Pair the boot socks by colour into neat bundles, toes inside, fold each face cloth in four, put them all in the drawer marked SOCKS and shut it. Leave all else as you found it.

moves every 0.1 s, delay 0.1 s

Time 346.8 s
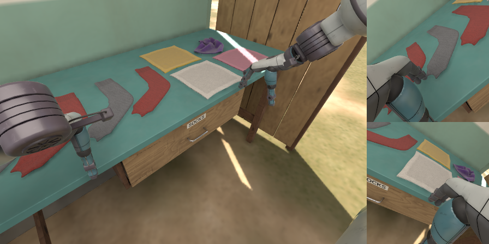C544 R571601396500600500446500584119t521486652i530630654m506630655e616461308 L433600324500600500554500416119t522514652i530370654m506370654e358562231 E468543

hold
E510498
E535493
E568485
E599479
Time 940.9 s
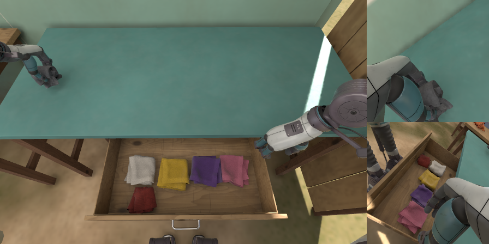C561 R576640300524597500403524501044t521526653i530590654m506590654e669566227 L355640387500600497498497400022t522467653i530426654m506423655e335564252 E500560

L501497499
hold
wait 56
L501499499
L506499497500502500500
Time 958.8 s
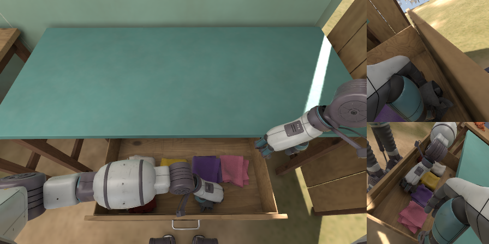C561 R576640299525597500403524501044t521526653i530590654m506590654e669566227 L524706272497600493400497500020t522465653i530427654m506424654e389632265 E500560

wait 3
Lt499496500i500502500m501500500
Lt499512503i500484504m500484503
Lt499534502i500461503m500464503
Lt500541499i500454500m500450499
Lt500533497i500464497
Lt500520496i500478495
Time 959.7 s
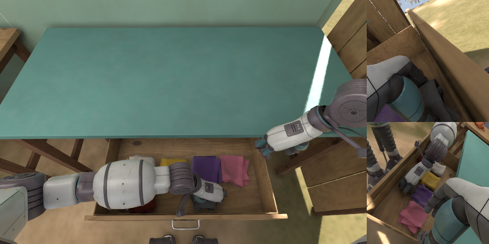C561 R576640299525597500403525501044t521526653i530590654m506590654e669566227 L524706272497600493400497500083t521494656i530392658m506390657e389632265 E500560

Li500490497m500494499
hold
hold
hold
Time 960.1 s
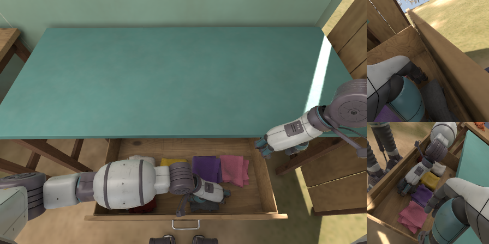C561 R576640299525597500403525501044t521526653i530590654m506590654e669566227 L524706272497600493400497500119t521514652i530373654m506370654e389632265 E500560

hold
hold
hold
hold
L501500500
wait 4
L501500500
hold
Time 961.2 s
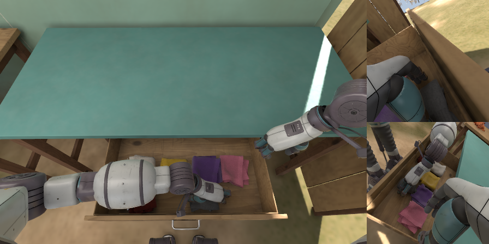C561 R576640299525597500403525501044t521526653i530590654m506590654e669566227 L525706272497600493400497500119t521514652i530373654m506370654e390632265 E500560

L501499500
hold
hold
hold
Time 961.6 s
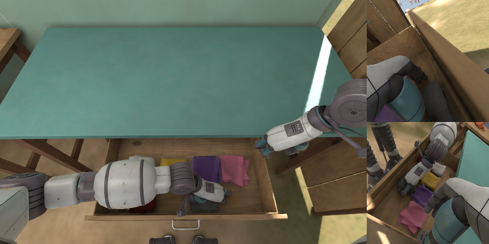C561 R576640299525597500403525501044t521526653i530590654m506590654e669566227 L525706272497600493400497500119t521514652i530373654m506370654e390632265 E500560

L500499500
hold
L501499500
hold
hold
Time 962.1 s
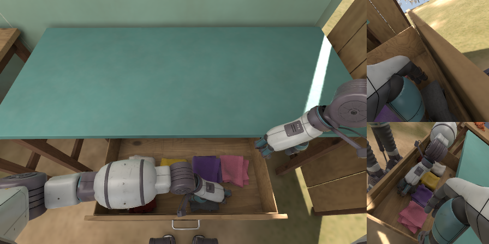C561 R576640299525597500403524501044t521526653i530590654m506590654e669566227 L525705272497600493400497500119t521514652i530373654m506370654e390632265 E500560

hold
hold
L501500500
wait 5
L501500500
hold
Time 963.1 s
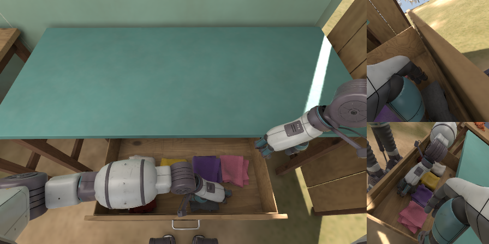C561 R576640299525597500403525501044t521526653i530590654m506590654e669566227 L526705272497600493400497500119t521514652i530373654m506370654e390632265 E500560

hold
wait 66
L500493500t500493501i500502500m500502500
L500484500t500489501i500505500m500506500
L500474500t500487501i500508500m500509500
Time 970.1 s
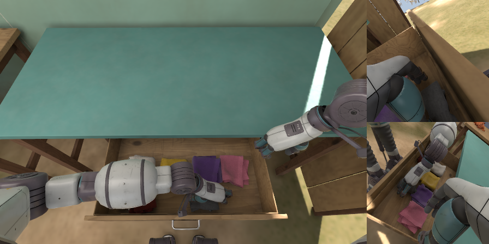C561 R576640299524597500403524501044t521526653i530590654m506590654e669566227 L526703272497600493400497500116t522510653i530376655m506371654e390632266 E500560

L500467500499500500500t500488501i500506499m500511500
L500463501t500489500m500511500
L498464502499499500500t500489500i500504499m500511500
L495465504500498499500t500489500i500507500m500511500
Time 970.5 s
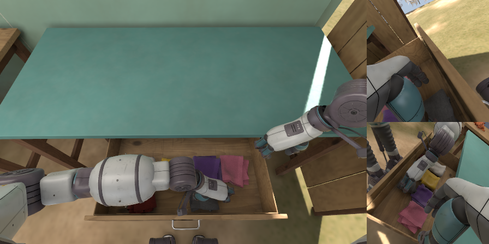C561 R576640300524597500403524501044t521526653i530590654m506590654e669566227 L526691272497600492400497500093t522496653i530384655m506382654e389630268 E500560

L491465506500497499500t500489500i500509500m500511500e488488507
L487466508500497499500t500489500i500510500m500511500
L485467511500496499500t500491500i500510500m500511500
L483469511500495498500t500492500i500510500m500511500
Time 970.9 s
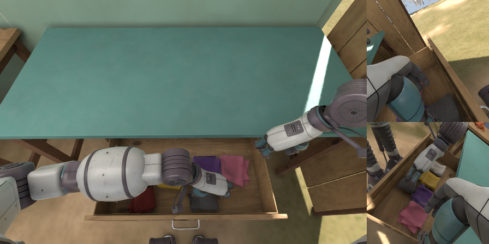C561 R576640300524597500403524501044t521526653i530590654m506590654e669566227 L522676275499600492400499496068t522483653i530394655m506396654e384625271 E500560

L482470511500494498500t500492500i500511500m500511500
L480472512501494498500t500492500i500511500m500511500
L479474512501493498500t500492500i500511500m500505500
L480477512501493498500t500498500i500506500m500505500
